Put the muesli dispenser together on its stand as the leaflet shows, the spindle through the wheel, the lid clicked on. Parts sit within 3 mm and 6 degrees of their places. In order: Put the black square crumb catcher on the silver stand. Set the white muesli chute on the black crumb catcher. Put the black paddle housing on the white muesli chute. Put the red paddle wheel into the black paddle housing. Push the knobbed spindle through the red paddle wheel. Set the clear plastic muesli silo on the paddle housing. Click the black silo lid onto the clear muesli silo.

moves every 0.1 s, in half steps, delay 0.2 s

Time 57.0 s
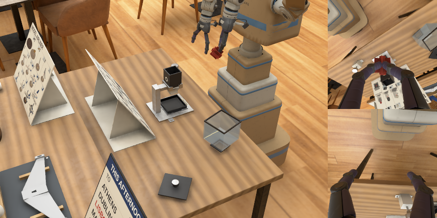C538 R544769728483598491545500411120t500431646i500568646e517671753 L555713624480598491482487402000t500507646i500493646e620635614

L470502498482558501500e478510500
L472502498482558499500e478512500
L470502496480560500500e480506504
L470502498480558502500e483502507
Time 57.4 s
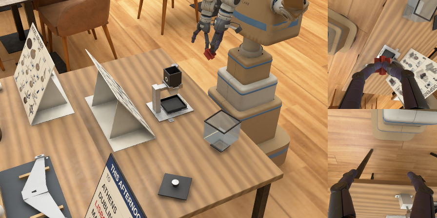C538 R544769728483598491545500411120t500431646i500568646e517671752 L547715623475596488443475422000t500507646i500493646e616637614

L470500498478558502500
L470502498478558500500
L468502497476558500500e476514500
L468504497476558498500
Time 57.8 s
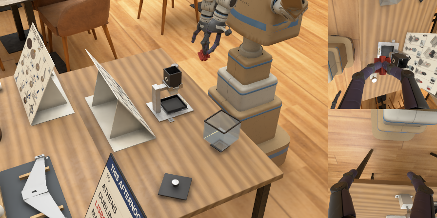C538 R544769728483598491545500411120t500431646i500568646e517671753 L540716622470594486416466458000t500507646i500493646e613637616

L470504498476556498500
L470502498474556498500
L470502498474556498500e480514502
L470504496474554498500e480516498
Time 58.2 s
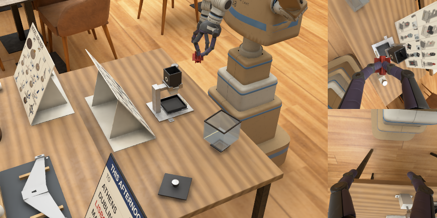C538 R544769728483598491545500411120t500431646i500568646e517671752 L533717621465592483406465503000t500507646i500493646e608638617

L470506496474556496500
L470504498472556496500
L472504498472554496500
L470504496470554496500e480516502
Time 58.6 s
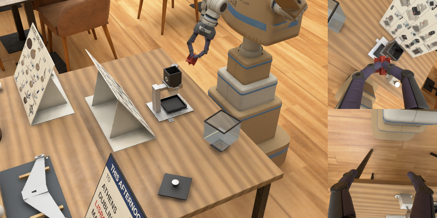C538 R544769728483598491545500411120t500431646i500568646e517671752 L526719620460590481416473546000t500507646i500493646e604640618

L470504498470554496500
L470506498469554495500e480518502
L474504498472548496500e480518500
L482504499478536498500e486512501
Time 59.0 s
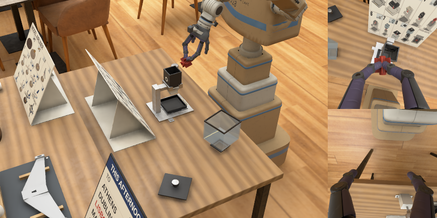C538 R544769728483598491545500411120t500431646i500568646e517671752 L519720619455587478442490581000t500507646i500493646e601643619

L490502499486520499500e490508503
hold
L500496502500502500500
L502496504
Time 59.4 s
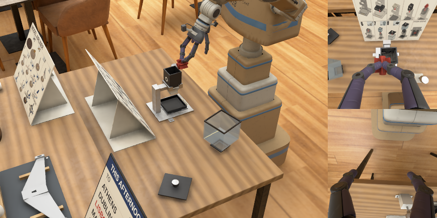C538 R544769728483598491545500411120t500431646i500568646e517671752 L516721618453585477456500590000t500507646i500493646e599645619

hold
L498496502
L482498503502498496500
L464504507503498492500
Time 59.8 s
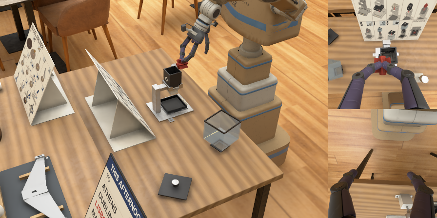C538 R544769728483598491545500411120t500431646i500568646e517671752 L516721618452585477457500590000t500507646i500493646e599645619

L456508508503500490500
L460512507501500492500e448534530
L472516506501500494500
L486518503502500496500
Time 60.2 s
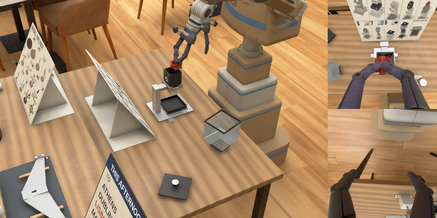C538 R544769728483598491545500411120t500431646i500568646e517671752 L507724619459589479456501590000t500507646i500493646e589649626

L494514502
L500508502
L502506502
L502506502
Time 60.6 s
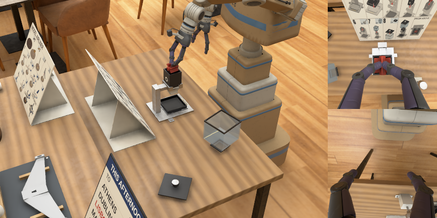C538 R544769728483598491545500411120t500431646i500568646e517671752 L505727619461590480456501590000t500507646i500493646e586652627

hold
L500498500
hold
L500498500
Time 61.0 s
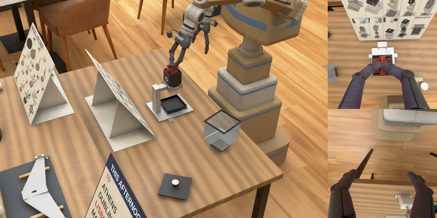C538 R544769728483598491545500411120t500431646i500568646e517671752 L505728619461590480456501590000t500507646i500493646e586653627

L502500502496498504500
L504500504495498510500
L506500505495500512500
L508500503495500510500
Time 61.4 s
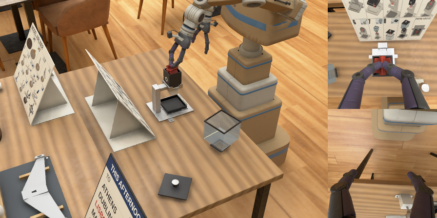C538 R544769728483598491545500411120t500431646i500568646e517671752 L505729619458588478455501589000t500507646i500493646e587653626

L506502503497500506500
L504506504
L504518504
L502528504
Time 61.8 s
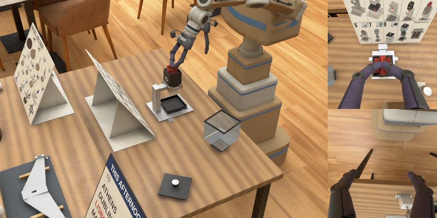C538 R544769728483598491545500411120t500431646i500568646e517671752 L505730620453585476455501589000t500507646i500493646e588653623

L502524502
L502514502
L502504502t500486493i500523487
hold
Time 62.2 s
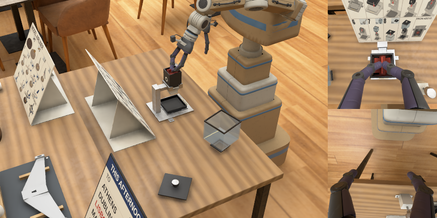C538 R544769728483598491545500411120t500431646i500568646e517671752 L505735620453585476455501589000t500507646i500493646e587656623

hold
hold
L502498502
L504498502
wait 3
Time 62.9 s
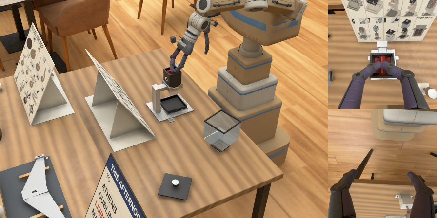C538 R544769728483598491545500411120t500431646i500568646e517671752 L506736620453585476455501589000t500507646i500493646e587656622

L502494502t500493497i500512495
L502490502t500499500i500501500
L502486502t500502500i500498500
L502482502t500504500i500496500
L502480502t500511499i500490499
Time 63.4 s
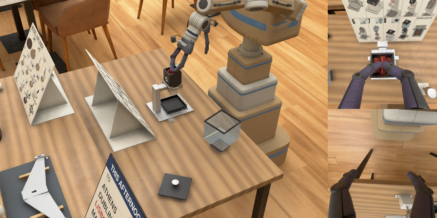C538 R544769728483598491545500411120t500431646i500568646e517671752 L506735620453585476455501589000t500508646i500491647e588655623

L502480502t500517499i500484499
L502486502t500513500i500487500
hold
hold
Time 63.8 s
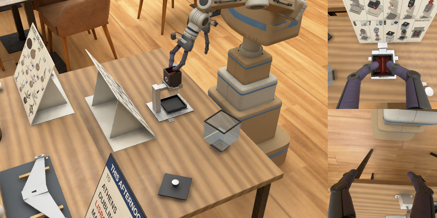C538 R544769728483598491545500411120t500431646i500568646e517671752 L506731620453585476455501589028t500523645i500479646e588654623

hold
L506478503t500506500i500494500
L511460509502500502500t500518500i500482500
L516454521514490503500t500529500i500471500
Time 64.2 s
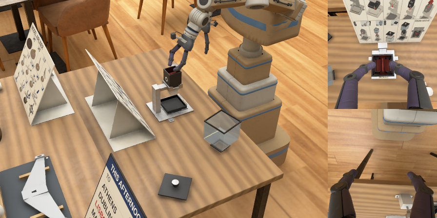C538 R544769728483598491545500411120t500431646i500568646e517671752 L506730620453585476455501589034t500526646i500475646e589653623

L517462535528480502500t500531500i500468500
L512478549542472501500
L511496557548466500500
L509508561552462498500
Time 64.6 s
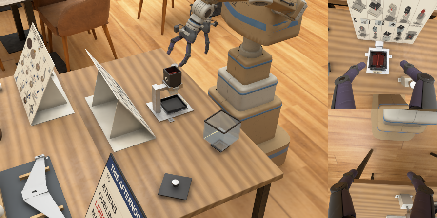C538 R544769728483598491545500411120t500431646i500568646e517671752 L509723627454588486444484582099t500558646i500443647e592650621

L507512562552462496500
L509518561554462494500
L509520561551462492500
L507524558551462490500
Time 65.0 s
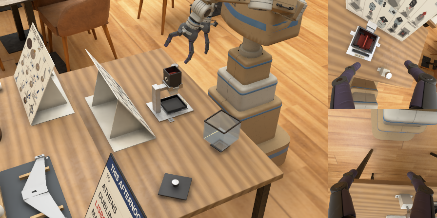C538 R544769728483598491545500411120t500431646i500568646e517671752 L510726640458590508424460551106t500561646i500439647e592656617

L507528558551462486500
L506530554551464484500
L506534554551464482500
L506538550548466478500
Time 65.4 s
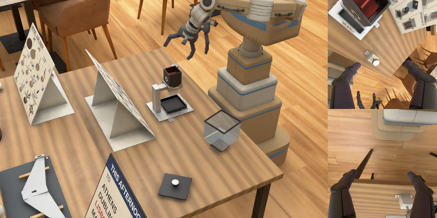C538 R544769728483598491545500411120t500431646i500568646e517671752 L511732653461587530411456511106t500561646i500439647e591666613

L506542546548466476500
L503548542548466474500
L505552536548468472500
L504548528542472472500
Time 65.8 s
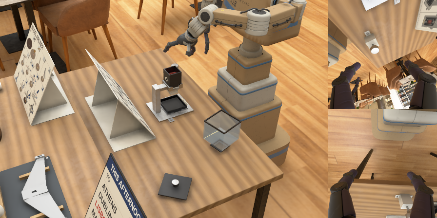C538 R544769728483598491545500411120t500431646i500568646e517671752 L512742663466579550407476474106t500561646i500439647e589680611

L504542520534478477500
L503524512519488488500
hold
L502496502500500500500
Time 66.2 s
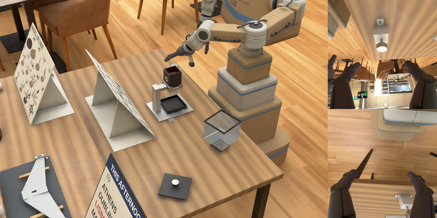C538 R544769728483598491545500411120t500431646i500568646e517671752 L513750667469571563410500456106t500561646i500439647e589691611

L502498502500500500500
L502502504t500491500i500506500
L499520510t500485500i500512500
L495540516i500512500
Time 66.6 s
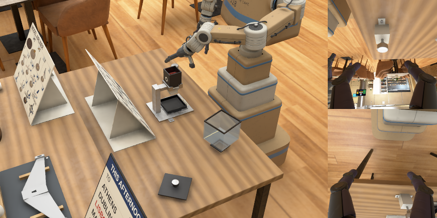C538 R544769728483598491545500411120t500431646i500568646e517671752 L513751668468570564410500456104t500560646i500440647e589691611

L492550521t500493500i500512500
L492548523i500512500
L496542518t500498500i500512500
L497532514t500496500i500512500
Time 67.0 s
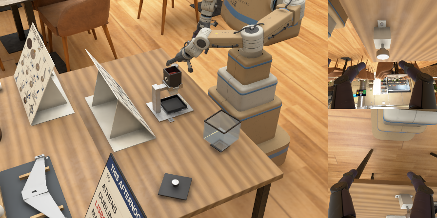C538 R544769728483598491545500411120t500431646i500568646e517671752 L511761671469570564410500456076t500547646i500455647e586697615

L497518508t500492500i500512500
L499510508t500491500i500512500
L500502504t500489500i500512500
Lt500488500i500511500
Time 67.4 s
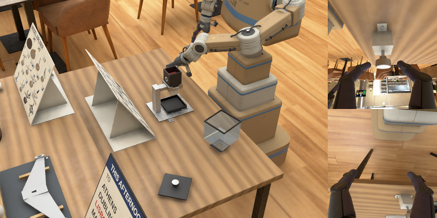C538 R544769728483598491545500411120t500431646i500568646e517671752 L510766673469570564410500456055t500540646i500468647e585700618

Lt500488500i500505500
Lt500488500i500504500
Lt500495499i500509498
Lt500490496i500523492
